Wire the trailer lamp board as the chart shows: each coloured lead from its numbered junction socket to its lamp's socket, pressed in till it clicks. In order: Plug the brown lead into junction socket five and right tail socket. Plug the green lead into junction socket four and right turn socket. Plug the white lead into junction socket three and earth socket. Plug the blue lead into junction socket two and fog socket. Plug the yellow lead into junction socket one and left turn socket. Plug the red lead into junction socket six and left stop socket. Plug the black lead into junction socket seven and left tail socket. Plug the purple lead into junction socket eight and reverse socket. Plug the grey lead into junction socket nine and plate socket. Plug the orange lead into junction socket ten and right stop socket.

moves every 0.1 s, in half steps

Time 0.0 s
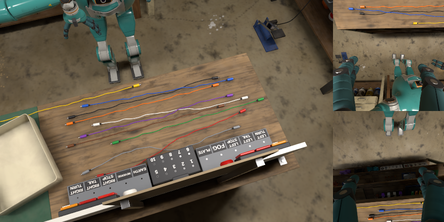C570 R408743435500600500598500522126t500425646i512574647m488574647e335697421 L504687436500600500403500477126t500575645i512426647m488426647e534664495

hold
R500492500e505508496 L499492503
R501474502497500499500e510514492 L500474504498500501500e498478505
R500460500e513508495 L500458504497500499500e496464508
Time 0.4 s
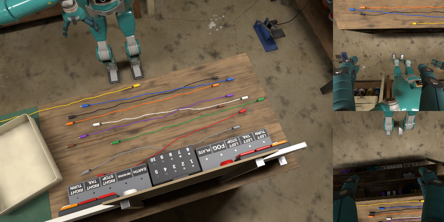C570 R408739436500600499598500522126t500425646i512574647m488574647e336699421 L504683437500600499403500477126t500575645i512426647m488426647e534662495

R500460500e511500500 L499458503e498458505
R500476500e509504501 L499476498e498470501
R499496498503500501500e510518498 L502498493503500501500e500490496
R499506498 L504510492
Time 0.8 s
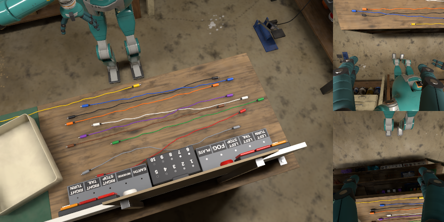C570 R407735436500600500598500522126t500425646i512574647m488574647e338701421 L504679436500600500403500477126t500575645i512426647m488426647e533656495

hold
hold
hold
R500500500
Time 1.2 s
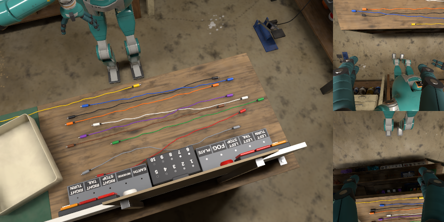C570 R408735435500600500598500522126t500425646i512574647m488574647e338701420 L504679436500600500403500477126t500575645i512426647m488426647e533656495

hold
hold
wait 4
B505503501
B514508502
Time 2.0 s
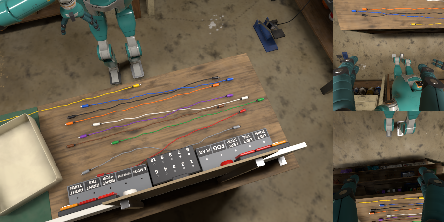C570 R408735435500600500598500522126t500425646i512574647m488574647e339701420 L504679436500600500403500477126t500575645i512426647m488426647e534656495

B524514503
B534520505
B542524506
B548528507
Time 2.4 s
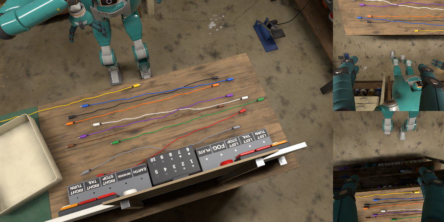C570 R420735424500600500597500523126t500425646i512574647m488574647e351701407 L516679426500600500403500476126t500575645i512426647m488426647e545656485

B553531507
B556533508
B557533508
B557533508
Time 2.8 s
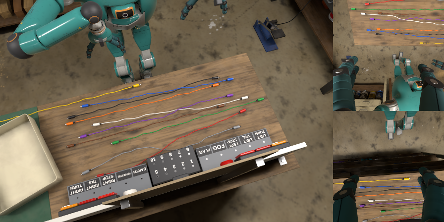C570 R441735403500600500597500525126t500425646i512574647m488574647e373701386 L538679408500600500404500474126t500575645i512426647m488426647e565656468

B554532508
B549529507
B544525506
B536521505
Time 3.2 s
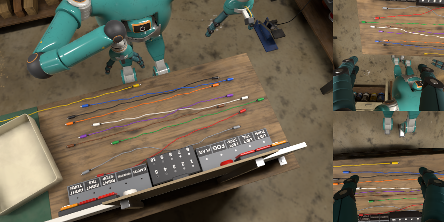C570 R462735385500600500596500527126t500425646i512574647m488574647e393701367 L558680392500600500404500472126t500575645i512426647m488426647e583656453

B528516504
B518511503
B508505502
hold
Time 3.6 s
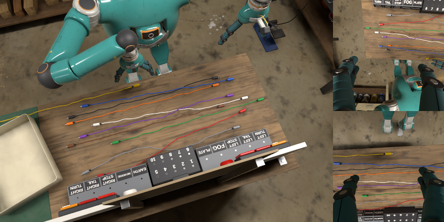C570 R470735378500600500596500528126t500425646i512574647m488574647e402701359 L566680385500600500404500471126t500575645i512426647m488426647e591656447

hold
hold
hold
hold
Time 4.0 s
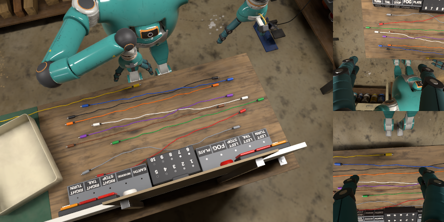C570 R469735379500600500596500528126t500425646i512574647m488574647e401701359 L565679386500600500404500471126t500575645i512426647m488426647e591656447

hold
hold
hold
hold
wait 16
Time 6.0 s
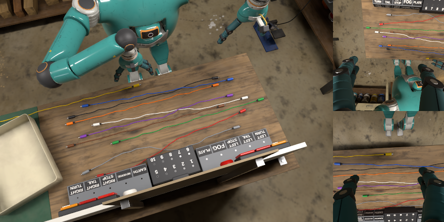C570 R469735379500600500596500528126t500425646i512574647m488574647e401701359 L566679386500600500404500471126t500575645i512426647m488426647e591656447

R500500489494494500500t500506500i500494500m500494500e492486503 L499506498498502501500t500493500i500507500m500507500
R502502476485488499500t500512500i500488500m500488500e488472507 L500512494496506501500t500488500i500512500m500512500
R502502461478482498500t500511500i500489500m500489500e481462511 L498518490496510501500t500489500i500511500m500511500
R504504447471478496500t500509499i500490499m500490499e473460514 L498524488494512502500t500491500i500511500m500511500
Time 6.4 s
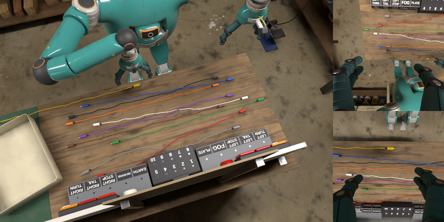C570 R470735375501600493594502534113t500434646i512564647m488564647e399696360 L565681385499600498404499473113t500566646i512435647m488435647e592657447

R504506435462472495500t500507500i500489500m500489500e471470515 L496532484492516503500t500493500i500511500m500511500
R503508427456466495500t500506500i500489500m500489500e469488514 L497534482493518505500t500494500i500511500m500511500
R501508423456462497500t500506500i500488500m500488500 L497534482494520502500t500494500i500511500m500511500
R501508421457462499500t500507500i500489497m500489497 L497536482496520501500t500494499i500511497m500511497
